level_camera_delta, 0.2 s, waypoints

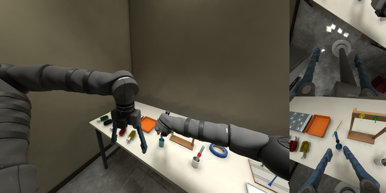R 126 479 538, 10 78 62, 98 2 -18, 40. L -67 331 301, 0 100 0, 96 0 -27, 124. Camera 1466, 0 36 93, 100 0 0

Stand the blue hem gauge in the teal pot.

done
